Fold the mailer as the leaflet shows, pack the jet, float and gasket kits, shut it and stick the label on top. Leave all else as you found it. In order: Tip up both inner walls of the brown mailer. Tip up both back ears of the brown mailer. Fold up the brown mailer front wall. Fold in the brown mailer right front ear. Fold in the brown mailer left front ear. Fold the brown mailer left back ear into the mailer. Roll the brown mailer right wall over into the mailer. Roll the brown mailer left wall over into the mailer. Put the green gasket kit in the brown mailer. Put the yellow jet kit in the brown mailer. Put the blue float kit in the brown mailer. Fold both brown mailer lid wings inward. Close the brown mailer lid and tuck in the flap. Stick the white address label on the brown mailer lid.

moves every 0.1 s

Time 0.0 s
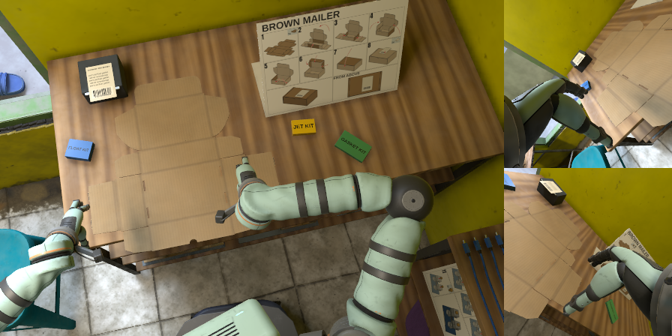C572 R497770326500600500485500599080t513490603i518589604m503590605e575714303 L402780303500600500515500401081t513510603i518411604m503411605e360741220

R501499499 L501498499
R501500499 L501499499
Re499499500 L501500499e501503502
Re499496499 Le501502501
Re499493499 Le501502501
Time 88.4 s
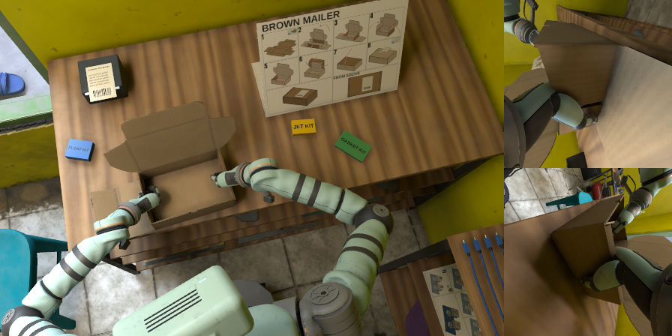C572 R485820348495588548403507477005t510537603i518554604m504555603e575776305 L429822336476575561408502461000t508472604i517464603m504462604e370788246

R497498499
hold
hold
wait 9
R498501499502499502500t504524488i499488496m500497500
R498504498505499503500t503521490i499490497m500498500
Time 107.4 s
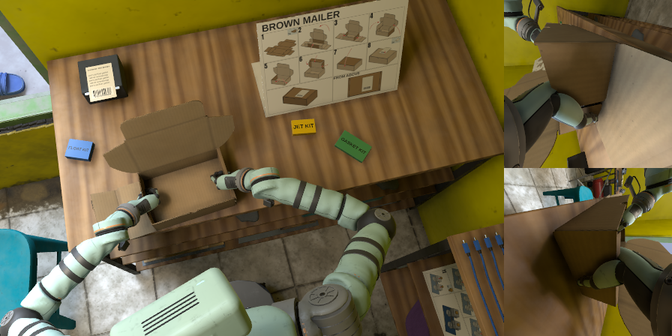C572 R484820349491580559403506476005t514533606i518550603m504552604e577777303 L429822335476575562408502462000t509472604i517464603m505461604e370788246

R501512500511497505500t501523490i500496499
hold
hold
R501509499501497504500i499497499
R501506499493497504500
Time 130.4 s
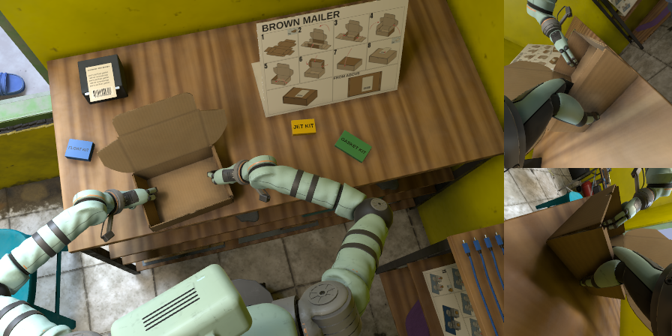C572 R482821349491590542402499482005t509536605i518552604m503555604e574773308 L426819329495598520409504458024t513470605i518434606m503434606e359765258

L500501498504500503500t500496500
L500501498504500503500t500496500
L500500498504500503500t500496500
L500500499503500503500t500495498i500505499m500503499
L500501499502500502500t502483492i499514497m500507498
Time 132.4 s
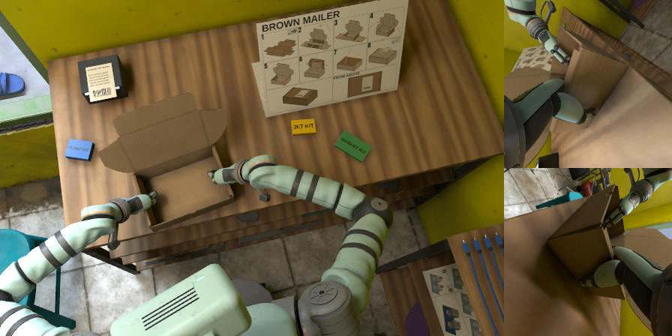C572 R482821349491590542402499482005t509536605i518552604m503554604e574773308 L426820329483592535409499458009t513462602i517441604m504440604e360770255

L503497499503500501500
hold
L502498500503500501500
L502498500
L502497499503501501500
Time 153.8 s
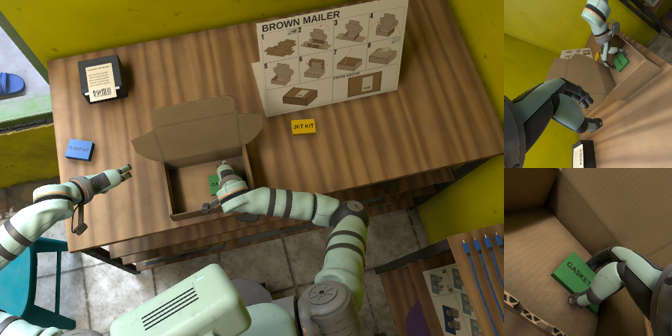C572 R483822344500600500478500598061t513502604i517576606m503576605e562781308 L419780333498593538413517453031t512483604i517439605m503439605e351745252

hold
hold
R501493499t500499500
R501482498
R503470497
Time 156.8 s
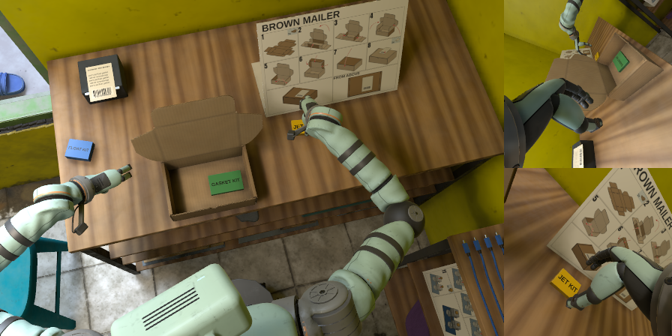C572 R539801384500600498490502599069t513498604i517580606m503580605e588761303 L419780333498593538413517453031t512483604i517439605m503439605e351746252

R501501500500501500500
R504516505501503500500
R506532510502504500500
R504535509501504500500
R502531504501502500500
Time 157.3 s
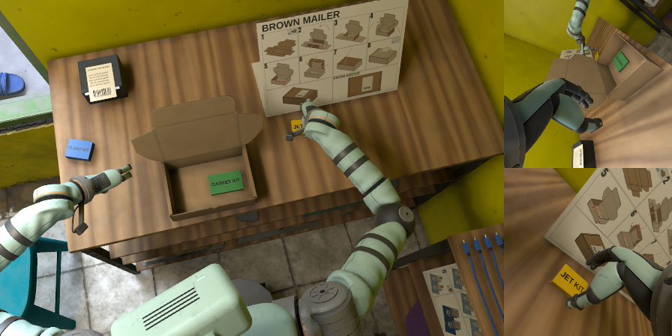C572 R541814388500600499496501600069t513498604i517580606m503580605e585767303 L419780333498593538413517453031t512483604i517439605m503439605e351746252

R500525501
R500518499t500504500i500498500m500497500
R500511499t500506500i500496500m500495500
R500506499m500495500
R500502499t500506500i500496500m500495500
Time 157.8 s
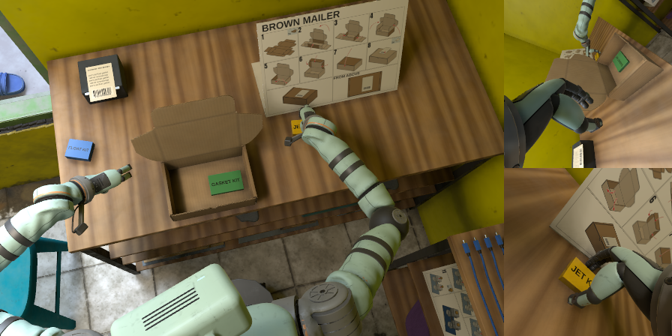C572 R541823388500600500495500600060t513503604i517576606m503575605e583772302 L419780333498592538413517453031t512483604i517439605m503439605e351746252

Ri500496500
Ri500499500m500499500
Rt500507500i500496500m500498500
Rt500505500m500495500
Rt500505500i500491500
Rt500504500i500496500m500495500
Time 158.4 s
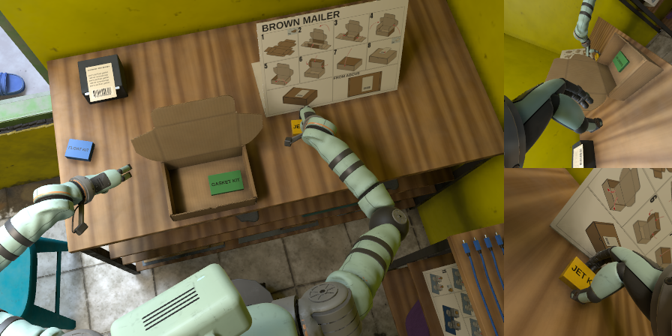C572 R541823388500600500495500600047t513511604i517570606m503570605e583772302 L419780333498593538413517453031t512483604i517439605m503439605e351746252

Rt500504500i500496500m500495500
Rt500501500i500499500m500499500
Rt500505500i500496500m500499500
Rt500509499i500494499m500498499
Rt500511499i500494499
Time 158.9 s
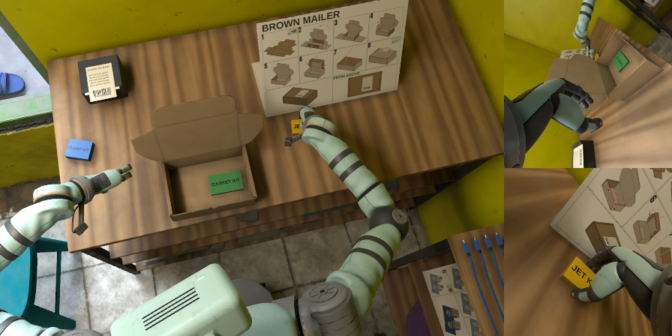C572 R541823388500600500495500600041t513513605i517566605m503567605e583772302 L419780333498593538413517453031t512483604i517439605m503439605e351746252

Rt500512498i500492499m500495499
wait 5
R501498499
hold
hold
hold
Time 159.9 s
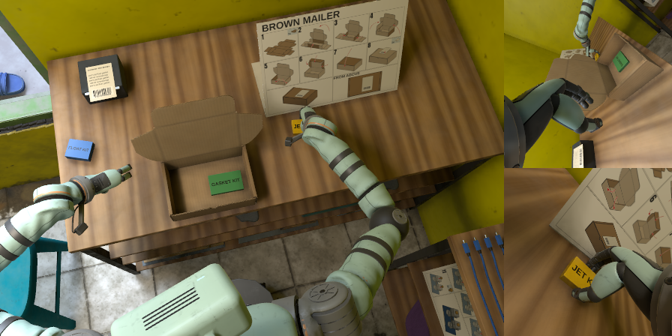C572 R541823388500600500495500600040t513513604i517566605m503567605e583772302 L419780333498593538413517453031t512483604i517439605m503439605e351746252

R500486498
R499473497
R495462492
R491455484500499500500
R483457471
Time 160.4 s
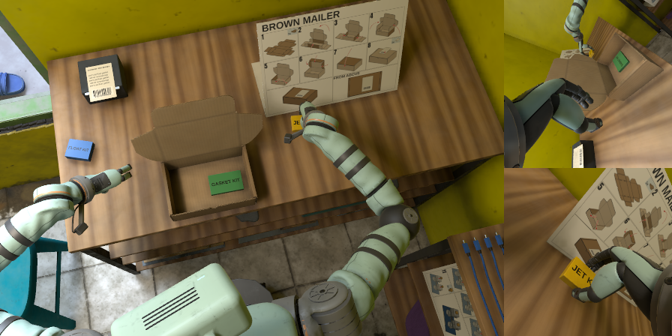C572 R538806383500600500495500600040t513513604i517566605m503567605e587766302 L419780333498593538413517453031t512483604i517439605m503439605e351746252

R475465459499499500500
R467477453499498500500
R462487451499498499500
R457493454499497498500
R452495459500496498500
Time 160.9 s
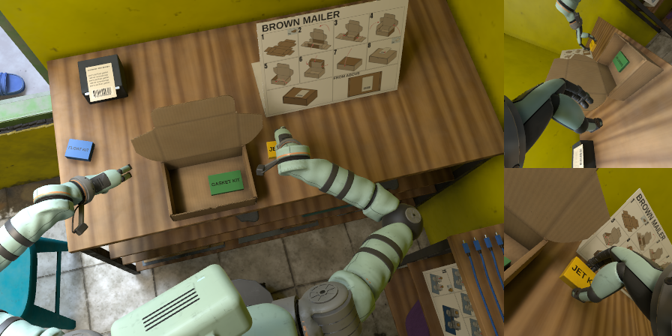C572 R519797358503600501491500600040t513513604i517566605m503567605e588764302 L419780333498593538413517453031t512483604i517439605m503439605e351746252

R447494465500495499500
R444494471500495501500t502511499
R443496475500495502500
R445502480499495502500
R457518487499495502500
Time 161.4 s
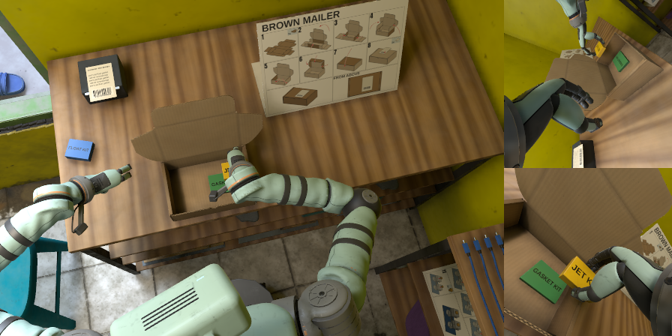C572 R489797344502600501481500598040t514513605i517566605m503567605e567770313 L419780333498593538413517453031t512483604i517439605m503439605e351746252

R472532493499496502500
R487536497
R496534499500499501500
R500527500
R501520500t499511498
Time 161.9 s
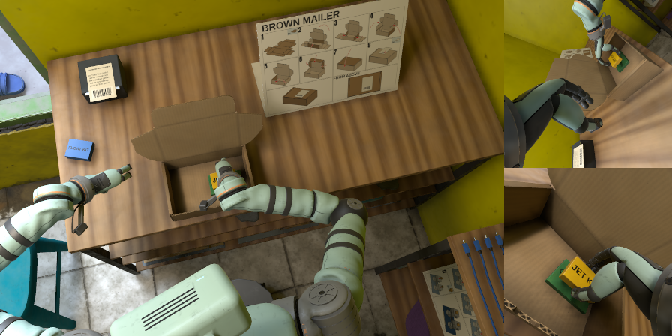C572 R483815343500600500479500598040t514513605i517566605m503567605e561780309 L419780333498592538413517453031t512483604i517439605m503439605e351746252

R501514499
R501508499
hold
hold
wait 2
R501499500
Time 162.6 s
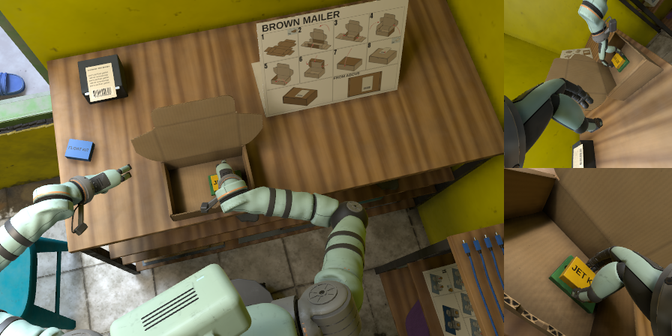C572 R483819343500600500479500598040t513513604i517566605m503567605e562781308 L419780333498593538413517453031t512483604i517439605m503439605e351746252

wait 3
Rt500506500i500496500m500498500
Rt500501500i500499500m500499500
Rt500499500i500501500m500501500
Rt500499500i500502500m500502500
Rt500498500i500503500m500503500
Rt500497500i500503500m500503500
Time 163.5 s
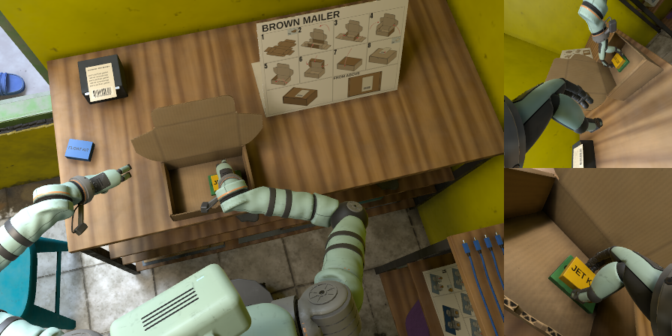C572 R483819344500600500479500598045t513511605i518568606m503569605e562781308 L419780333498593538413517453031t512483604i517439605m503439605e351746252

Rt500494500i500505500m500505500
Rt500495500
R501499499
Rm500501500
R502493498500499500500
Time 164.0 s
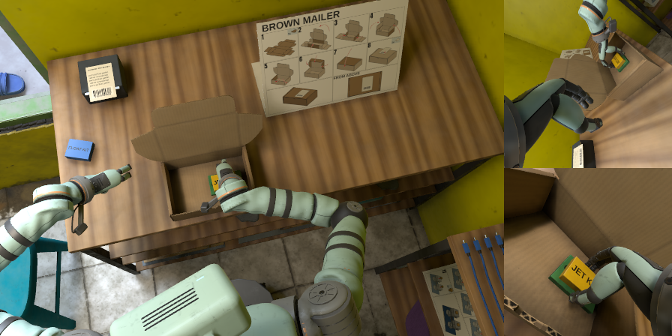C572 R483819344500600500479500598055t513506605i518573606m503573605e562781307 L419780333498593538413517453031t512483604i517439605m503439605e351746252

R503482497
R506470497502497500500
R511460499504492500500
R517459504505486499500
R523463510505479498500
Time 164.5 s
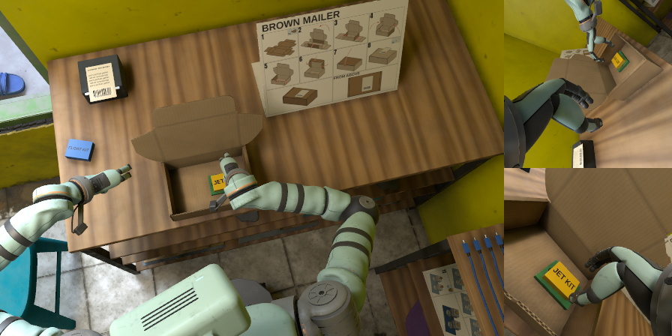C572 R488803344500600505466495594055t513505605i518573606m503573605e569774310 L419780333498592538413517453031t512483604i517439605m503439605e351746252

R527470515505474498500
R529477516505472497500
R529480514506472497500
R530481510507472498500
R530483506508473499500
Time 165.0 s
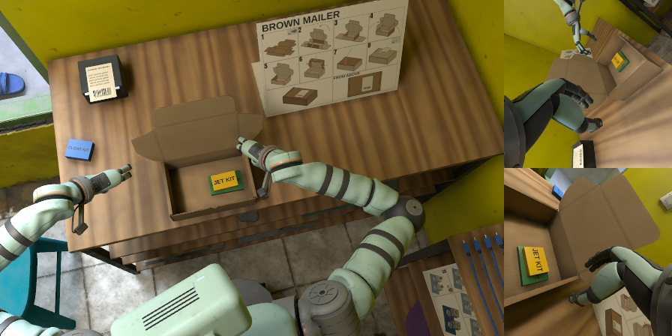C572 R501791352500599515427489568055t513505605i518573606m503573605e590757304 L419780333498593538413517453031t512483604i517439605m503439605e351746252

R531484503510474500500
R530486503510474500500
R527488504510475499500
R523489505509478499500
R519489505507482498500
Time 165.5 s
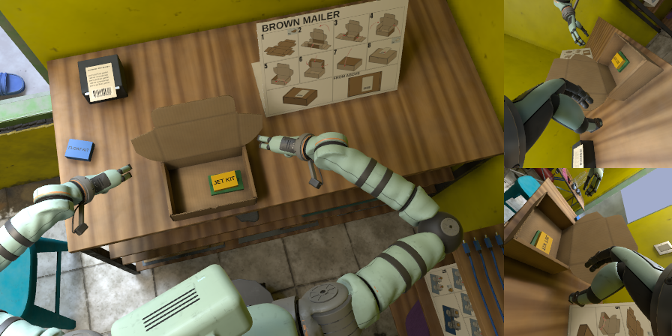C572 R518783356488594531404481520055t513505605i518573606m503573605e602746293 L419780333498592538413517453031t512483604i517439605m503439605e351746252

R514490504505486498500
R509493501504491499500
R505495499502496499500
hold
hold
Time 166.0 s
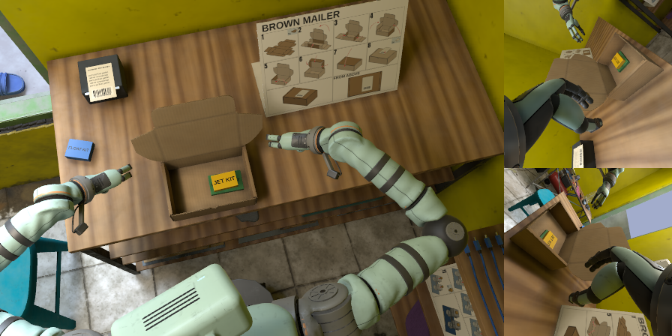C572 R523780357485593535402483504055t513505605i518573606m503573605e603745291 L419780333498592538413517453031t512483604i517439605m503439605e351746252

hold
hold
hold
R499499499
hold
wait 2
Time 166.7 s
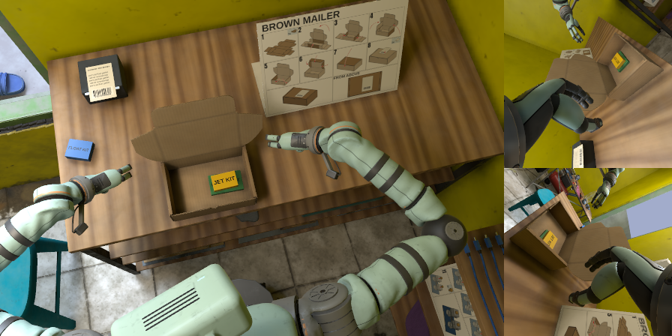C572 R522780357486593535402483505055t513505605i518573606m503573605e603745291 L419780333498593538413517453031t512483604i517439605m503439605e351746252

L493501505498497499500t501506500i500494500m500494500
R500499498 L486504512495493498500t501512500i500488500m500488500
L478509517493488497500t500517500i500483500m500483500
L470514522492483497500t500519500i500482500m500482500
L466519524492479497500t500515500i500486500m500486500
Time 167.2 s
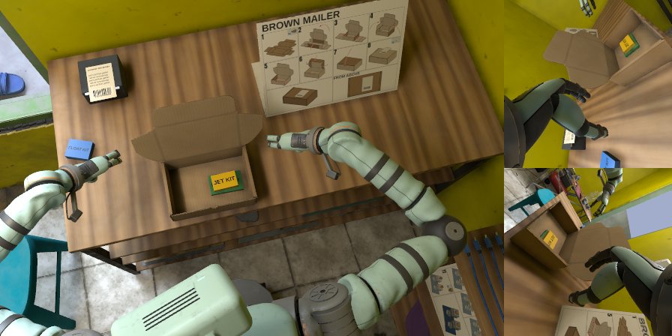C572 R522780357486593535402483505055t513505605i518573606m503573605e603745291 L407786342496596526426515434068t513501605i518420606m503421606e352747254

L465523524492477496500t500509500
L464526524493476495500
L464527525493476495500
L465527528492477496500
L468523528493480496500
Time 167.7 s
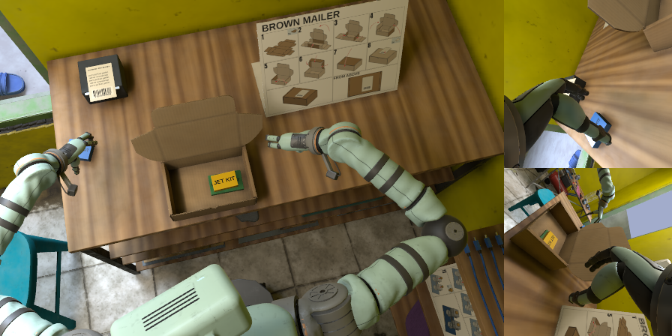C572 R522780357486593535402483505055t513505605i518573606m503573605e603745291 L388801356498600508463507408080t512507604i518415606m503415605e356753260

L480513517496487498500
L493503505
hold
hold
hold
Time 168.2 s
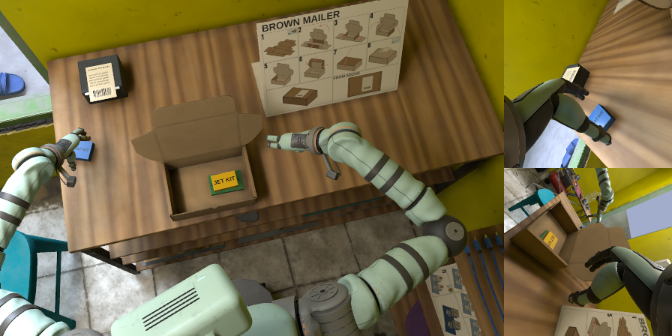C572 R522780357485593535402483505055t513505605i518573606m503573605e603745291 L384803358498600506470506405080t512507604i518415606m503415605e358755263

hold
L500498500
L500498501
hold
hold
hold
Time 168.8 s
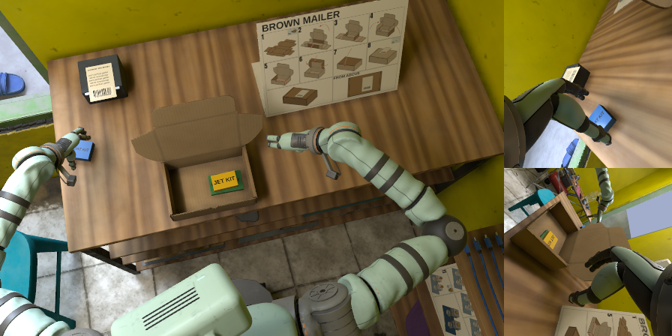C572 R522780357485593535402483505055t513505605i518573606m503573605e603745291 L384803359498600506470506405080t512507604i518415606m503415605e358755264

L493504505499496499500
L487509512497492498500
L485511514497491498500
L486513513497491499500
L489519511498492500500
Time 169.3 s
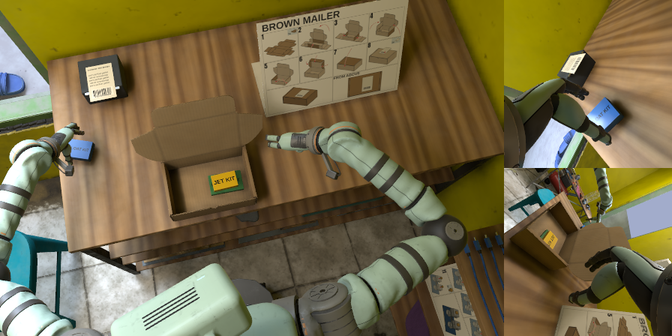C572 R522780357486593535402483505055t513505605i518573606m503573605e603745291 L378809365501600501482502402080t512507604i518415606m503415605e362757269

L493524509499494501500
L496523505
L499518502t500497500m500502500
L500512500t500495500i500506500m500505500
L500508499i500508500
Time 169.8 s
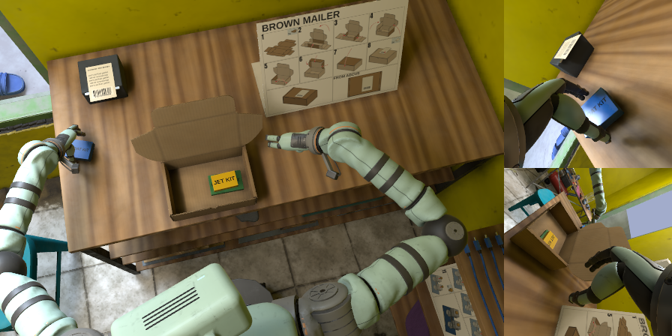C572 R522780357486593535402483505055t513505605i518573606m503573605e603745291 L376821368500600500487500401075t513504605i517416606m503417605e367762273

L500503498t500496500i500502500m500505500
Lt500496500i500502499m500504500
Li500499500m500501500
Lt500493501i500504500m500501500
Lt500496500i500502500m500504500
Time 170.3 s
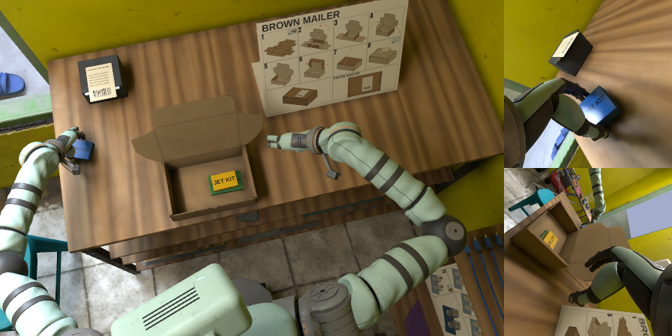C572 R522780357486593535402483505055t513505605i518573606m503573605e603745291 L376822368500600500488500401065t513498605i517421606m503422605e367763273

Lt500496500i500508500m500505500
Li500508500m500505500
Lt500497500i500503500m500505500
Lt500497500i500503500m500505500
Lt500499500i500500499m500501500
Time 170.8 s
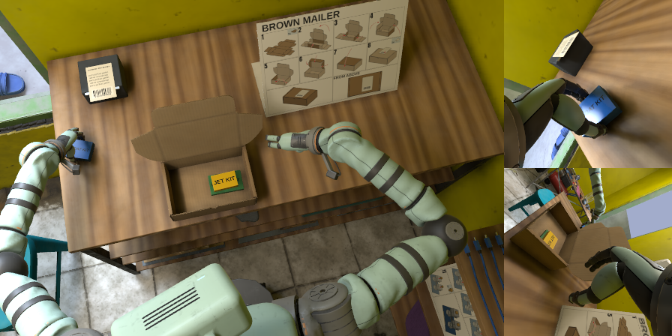C572 R522780357485593535402483505055t513505605i518573606m503573605e603745291 L376822368500600500488500401054t513494605i517428606m504428605e367763273

Lt500496500i500503500m500501500
Lt500491500i500505500m500501500
Lt500490499i500506500m500502499
Lt500489499i500507499m500504499
Lt501490499i500508499m500505499
Lt501489499m500506499
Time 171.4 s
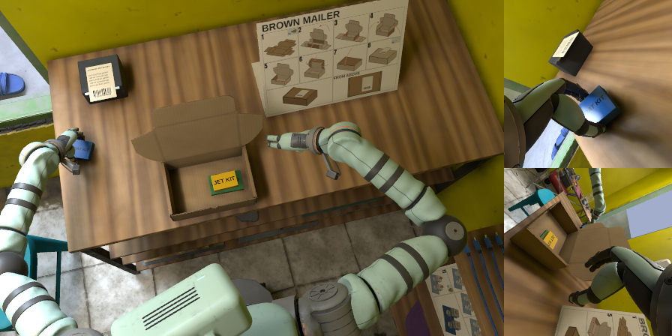C572 R522780357485593535402483505055t513505605i518573606m503573605e603745291 L376822368500600500488500401051t512492604i518430605m504429605e367763273

Lm500505500
hold
hold
hold
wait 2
L501498498t500490500
